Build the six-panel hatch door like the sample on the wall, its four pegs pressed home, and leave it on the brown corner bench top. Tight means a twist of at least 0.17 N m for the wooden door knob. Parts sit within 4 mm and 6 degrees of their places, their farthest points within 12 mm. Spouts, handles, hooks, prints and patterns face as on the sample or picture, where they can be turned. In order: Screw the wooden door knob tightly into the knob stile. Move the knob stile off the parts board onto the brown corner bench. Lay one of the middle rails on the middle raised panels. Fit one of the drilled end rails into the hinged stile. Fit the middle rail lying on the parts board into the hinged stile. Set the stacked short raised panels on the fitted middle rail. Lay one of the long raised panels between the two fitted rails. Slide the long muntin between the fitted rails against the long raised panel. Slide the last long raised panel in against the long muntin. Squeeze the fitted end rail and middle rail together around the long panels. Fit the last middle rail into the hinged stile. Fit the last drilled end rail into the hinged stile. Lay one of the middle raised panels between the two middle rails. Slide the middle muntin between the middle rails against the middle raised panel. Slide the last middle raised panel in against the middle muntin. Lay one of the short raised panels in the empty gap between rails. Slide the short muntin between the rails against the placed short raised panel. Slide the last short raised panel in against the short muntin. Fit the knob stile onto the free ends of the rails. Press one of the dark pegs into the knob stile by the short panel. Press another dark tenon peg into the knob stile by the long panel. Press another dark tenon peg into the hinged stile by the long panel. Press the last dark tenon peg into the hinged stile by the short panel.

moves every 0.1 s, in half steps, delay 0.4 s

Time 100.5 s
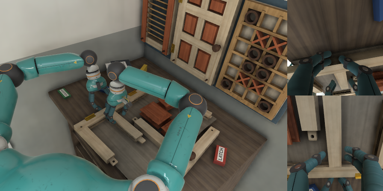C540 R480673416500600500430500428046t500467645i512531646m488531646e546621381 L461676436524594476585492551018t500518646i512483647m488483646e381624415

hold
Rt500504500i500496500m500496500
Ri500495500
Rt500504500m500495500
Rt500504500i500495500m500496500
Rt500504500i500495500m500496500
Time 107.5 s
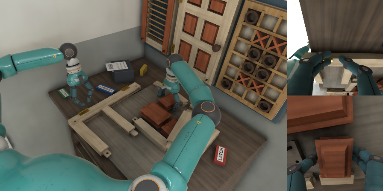C540 R539678448500600501440500580076t500453645i512546647m488546646e557624375 L441669435524594475571500571018t500518646i512483647m488483647e365620409

Rm500495500
Rt500505500i500495500m500495500
Rt500504500i500495500m500495500
Ri500497500m500497500
Rt500508499i500494499m500494499
Rt500514498i500491499m500491499
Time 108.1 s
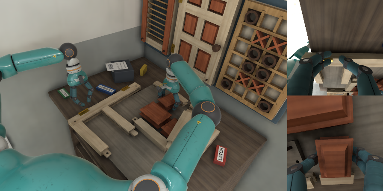C540 R539678448500600501440500580066t500458645i512542647m488542646e557624375 L441669435524594475571500571018t500518646i512483647m488483647e365620409

Ri500490499m500490499
Rt500515498i500489499m500489499
R500490500
R497470500
R489444496
R475422486e490460497
R463426480500486500500e492458493
R459452478500462500500
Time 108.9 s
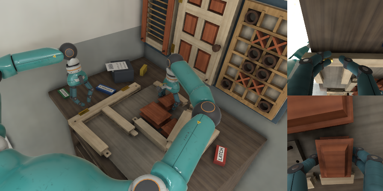C540 R539677448500600500440500580062t500460645i512540647m488540646e557624375 L441669435524594475571500571018t500518646i512483647m488483647e365620409

R455480476497444500500
R445490474498438501500 L500500500
R436496468500438500500
R431498464500438500500e499494498
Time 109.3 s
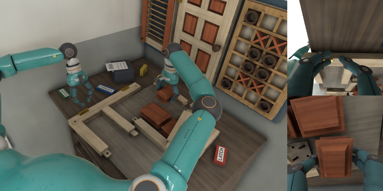C540 R534663445500600501437499578062t500461645i512540647m488540646e556617374 L441669435524594475571500571018t500518646i512483647m488483647e365620409

R427500462498438501500e494494502
R425500464498438501500e489496506
R425500464500438500500
R425500464500438500500
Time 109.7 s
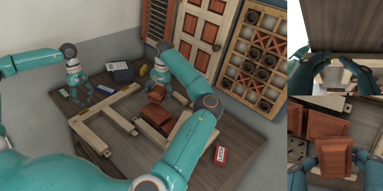C540 R522660439500600501409500542062t500461645i512540647m488540646e556616373 L441669435524594475571500571018t500518646i512483647m488483647e365620409

R425496464498438501500
R427500462498438501500
R436500468498438501500
R449504476500438500500e478498511
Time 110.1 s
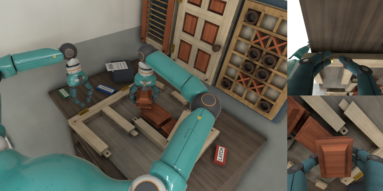C540 R506660431500600501400500496062t500461645i512540647m488540646e554615375 L441669435524594475571500571018t500518646i512483647m488483647e365621409

R455516476500448500500
R452532476498466501500
R460544480498482501500
R479544488
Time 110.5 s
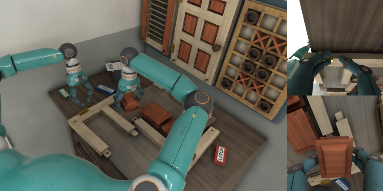C540 R490660423500600500414500450062t500461645i512540647m488540646e549616378 L441669435524594475571500571018t500518646i512483647m488483647e365620409

R493534498
R500518500
hold
hold
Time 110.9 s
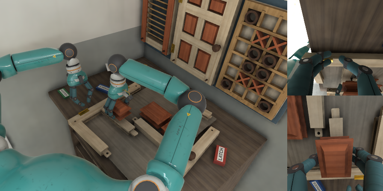C540 R480667418500600500431500427062t500461645i512540647m488540646e545618381 L441669435524594475571500571018t500518646i512483647m488483647e365620409

R500500500
hold
hold
hold
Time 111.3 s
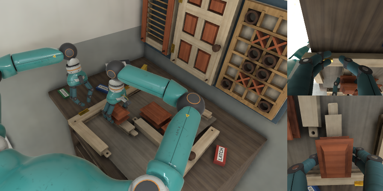C540 R479671417499600500432500427062t500461645i512540647m488540646e545621381 L441669435524594475571500571018t500518646i512483647m488483647e365620409

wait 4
Rt500513498
Rt500506500i500495500m500495500
Rt500499500i500501500m500501500
Rt500498500i500502500m500502500
Rt500497500i500503500m500503500
Rt500497500i500504500m500504500
Rt500494500i500506500m500506500
Ri500504500m500504500
hold
Rt500499500
hold
R500494500 L503500498500498500500
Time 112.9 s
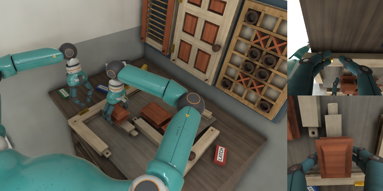C540 R479671417499600500431500427073t500455645i512545647m488545646e545621381 L441669435524594475571500571018t500518646i512483647m488483647e365620409

R500484500 L508500497500496500500
R500474500 L508498497
R500468500
R500474500
hold
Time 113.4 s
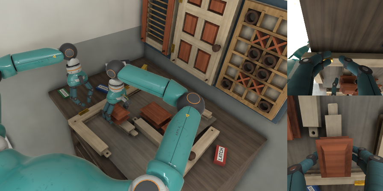C540 R479670417499600500431500427076t500453645i512546647m488546646e545621381 L441669435525594476570500571018t500518646i512483647m488483647e365620409

hold
R503498500t500499500i500501500m500501500 L498500501
R508482501t500491500i500509500m500509500 L492500503
R520464503t500490500i500510500m500510500 L486502505
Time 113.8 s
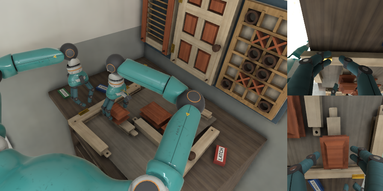C540 R479664417499600500431500427076t500453645i512546647m488546646e544618381 L442669435525594476570500572018t500518646i512483647m488483647e365620409

R548464504m500509500 L490500503
R578472507500502500500
R596484511500504500500e560496463
R601492512500504500500e555498464
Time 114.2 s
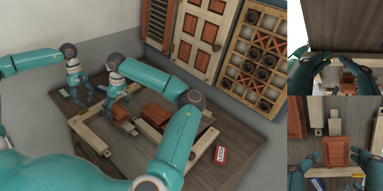C540 R481662418499600500431500427084t500449646i512550647m488550647e544617381 L441669435525594476569500572018t500518646i512483647m488483647e365620409

R601500512499504498500e556506461
R598506511499506498500e550508463
R591516512e544510465 L500502500
R580526510500502500500
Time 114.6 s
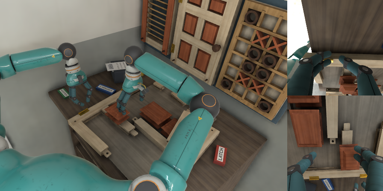C540 R498656420499600500430500428096t500443645i512556647m488556647e554615375 L440669435525594476570500572018t500518646i512483647m488483647e364620409

R554532505
R525528504
R508518501
hold
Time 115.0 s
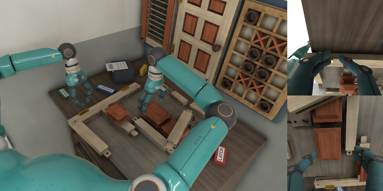C540 R519659422500600500428500431096t500443645i512556647m488556647e565617367 L440669435525594476570500572018t500518646i512483647m488483647e364620409

hold
hold
hold
R497516500 L502518499500498500500
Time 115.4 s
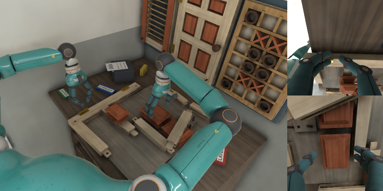C540 R525664423500600500428500431096t500443645i512556647m488556647e569620364 L440669435525594476570500572018t500518646i512483647m488483647e364621409

R497532500500502500500 L504532495
R497536500 L504532495500498500500
R500528500 L505524496
R500516500 L504516495
L505510494
hold
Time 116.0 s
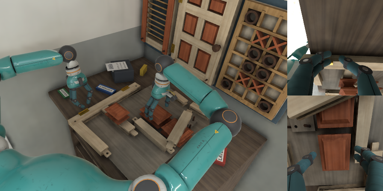C540 R524667423500600500427500431096t500443645i512556647m488556647e569622364 L440672435525594476569500573018t500518646i512483647m488483647e363622409

Lm500501500
hold
hold
Rt500508500i500496500m500495500
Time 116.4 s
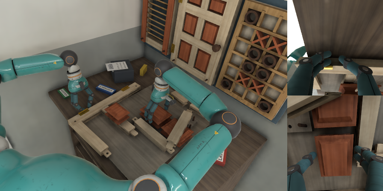C540 R524671423500600500427500432096t500443645i512556647m488556647e570624364 L441676434525594476568500573018t500518646i512483647m488483647e363623409

hold
Ri500496500m500495500
Rt500497500i500495500m500495500
Rt500498500i500498500m500498500
Rt500505501i500495501m500494501
Rt500513500i500494500m500493500
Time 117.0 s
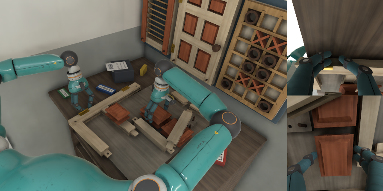C540 R524671423500600500427500432089t500448645i512554647m488553646e570624364 L441677434525594476568500573018t500518646i512483647m488483646e363624409

Rt500514500i500491500m500492500
Rt500515500i500489500m500490500
Ri500488500m500489500
R496492495
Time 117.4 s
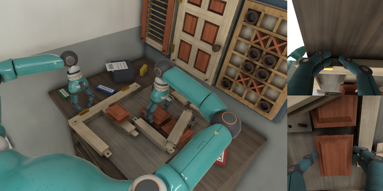C540 R524671423500600500427500432087t500446646i512551647m488551646e570624364 L441676434525594476568500573018t500518646i512483647m488483646e363624409

R492474486
R486468475500510500500t500514499m500489500
R480476463500528500500
R474486452500544500500e511482482
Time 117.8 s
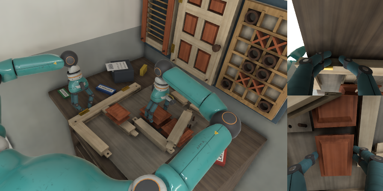C540 R524671423500600500427500432084t500449646i512551647m488550647e570623364 L441676434525594476568500573018t500518646i512483647m488483646e363624409

R469492446500558500500e510482483
R464498439500564500500e510484483
R461500432500566500500e506484485 L500502500
R459498426500566500500e506484485
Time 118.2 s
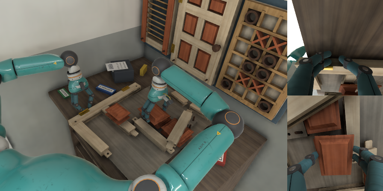C540 R520666416500600500418500443084t500449646i512551647m488550647e570621362 L441676434525594476568500573018t500518646i512483647m488483646e363624409

R458498424500568500500e503480488
R458500427500568500500
R459500428500566500500
R464502435500566500500
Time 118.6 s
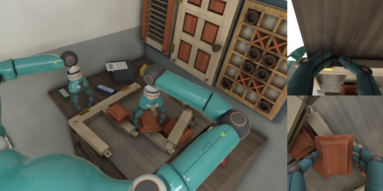C540 R512665402500600501401500487084t500449646i512551647m488550647e572617359 L441677434525594476568500573018t500518646i512483647m488483646e363623409

R469504446500566500500
R474518452498556501500
R474540452498538501500e493496508
R478552461500520500500
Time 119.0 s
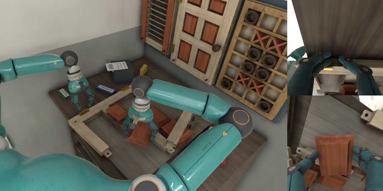C540 R503665385501600501407500537084t500449646i512551647m488550647e572613357 L441677434525594476568500573018t500518646i512483647m488483646e363623409

R488548481
R496536495 L500500500
R500518500
R500506500
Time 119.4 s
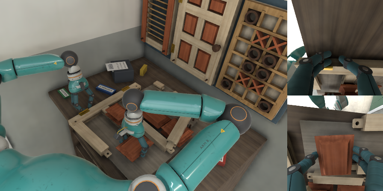C540 R497672374501600500426500567084t500449646i512551647m488550647e570611358 L441677434525594476568500573018t500518646i512483647m488483646e363623409

hold
hold
hold
hold
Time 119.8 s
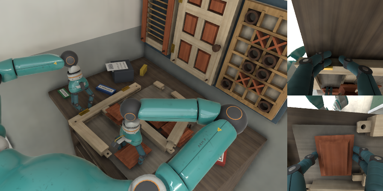C540 R496678373500600500427500568084t500449645i512550647m488550646e570614361 L441677434525594476568500573018t500518646i512483647m488483646e363623409

hold
R497502500
R493500498
R494500499500500500500
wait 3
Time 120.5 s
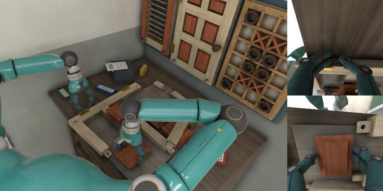C540 R496678373500600500427500568084t500449645i512550647m488550646e570614361 L441677434525594476568500573018t500518646i512483647m488483646e363623409

hold
R498502501
hold
R495502504
R492502506
R492500509
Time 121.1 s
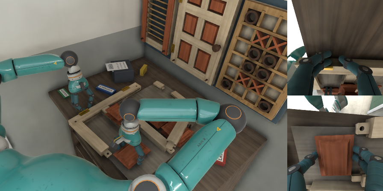C540 R495678373500600501427500568084t500449645i512550647m488550646e569614361 L441677434525594476568500573018t500518646i512483647m488483646e363623409

R492500509
R493502508
R493502508
R492502509
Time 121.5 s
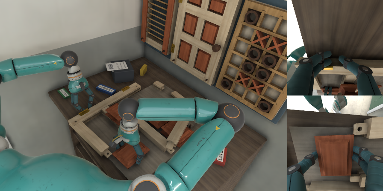C540 R494678374500600501427500568084t500449645i512550647m488550646e568614362 L441677434525594476568500573018t500518646i512483647m488483646e363623409

R492502509
R492502509
R490502507
R492500506
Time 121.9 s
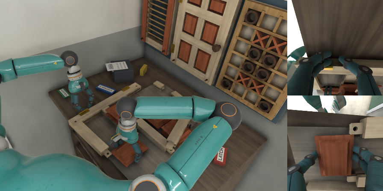C540 R492678375500600501427500568084t500449645i512550647m488550646e567614364 L441677434525594476568500573018t500518646i512483647m488483646e363623409

R493500508
R492502509
R492502509
R494502505
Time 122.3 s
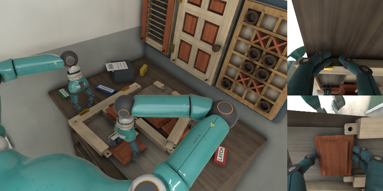C540 R490678377500600501427500568084t500449645i512550647m488550646e565614366 L441677434525594476568500573018t500518646i512483647m488483646e363623409

R497502502
hold
hold
R485502514
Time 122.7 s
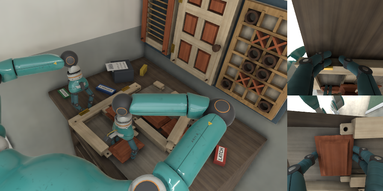C540 R489678379500600501427500568084t500449645i512550647m488550646e563614367 L441677434525594476568500573018t500518646i512483647m488483646e363623409

R470500530
R460500540
R455502544e451500534
R455502544e453496530
R455500544
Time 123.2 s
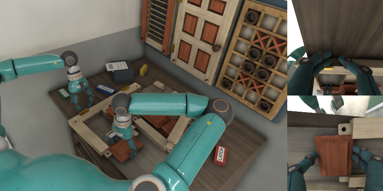C540 R487678380500600501427500568084t500449645i512550647m488550646e561615369 L442677434525594476568500573018t500518646i512483647m488483646e363623409

R454500545
R454502545
R454502545
R454500542
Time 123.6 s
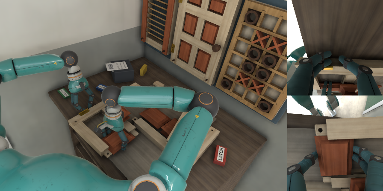C540 R478678389500600500427500568084t500449645i512550647m488550646e552615376 L441676434525594476568500573018t500518646i512483647m488483646e363623409

R462500536
R472502526
R485502514
hold
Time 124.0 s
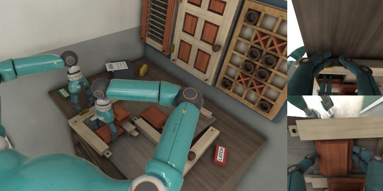C540 R468678399500600500427500568084t500449645i512550647m488550646e541616382 L441677434525594476568500573018t500518646i512483647m488483646e363623409

R501500502
hold
R500502500t500511500i500492500m500492500
R500502500t500504500i500497500m500497500
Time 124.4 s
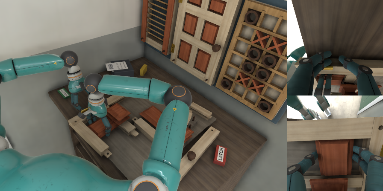C540 R461678405500600500427500568084t500449645i512550647m488550646e534617385 L441677434525594476568500573018t500518646i512483647m488483646e363623409

Rt500499500i500501500m500501500
Rt500498500i500502500m500502500
Rt500497500i500503500m500503500
Rt500496500i500504500m500504500
Rt500495500i500505500m500505500
Rt500497500i500503500
Rm500502500
hold
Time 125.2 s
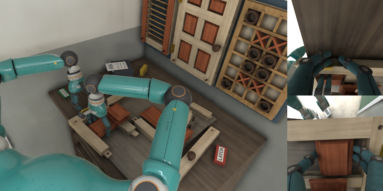C540 R461678405500600500427500568089t500446645i512552647m488552646e534617385 L441677434525594476568500573018t500518646i512483647m488483646e363623409

R500498500
R500488500
R500478500
R500470500
R500468500
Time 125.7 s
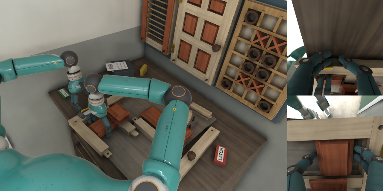C540 R462678405500600500427500568097t500442645i512556647m488556646e534617385 L441677434525594476568500573018t500518646i512483647m488483646e363623409

R500478500e501482494
hold
hold
hold
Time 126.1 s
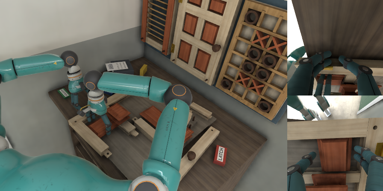C540 R461674405500600500427500568097t500442645i512556647m488556646e534615384 L441677434525594476568500573018t500518646i512483647m488483646e363623409

hold
R503478500t500506500i500496500m500495500
R510454503t500513500i500488500m500488500
R536438511i500488500m500488500
